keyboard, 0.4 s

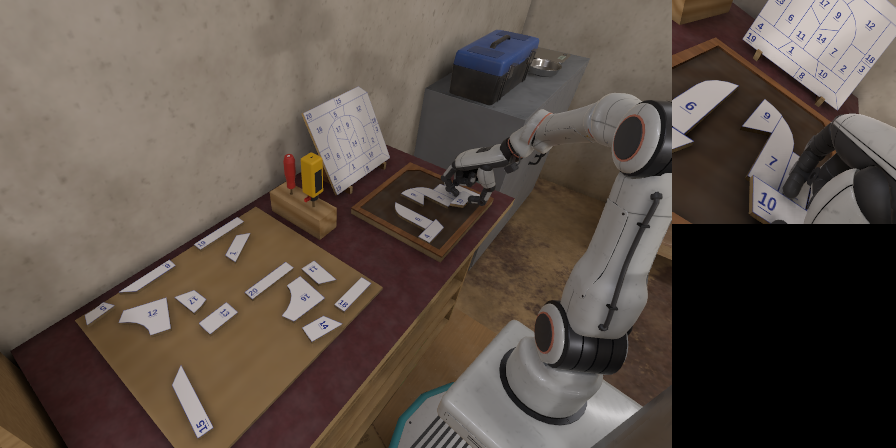R 381 710 892, 0 100 -2, -75 2 66, 14, tips 25 42 155, 25 91 156, 9 64 90, -14 60 80, -31 59 72. Base. Camera 744, 1 67 74, 100 -1 0

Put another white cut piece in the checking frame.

> f6 i1 j1 x14
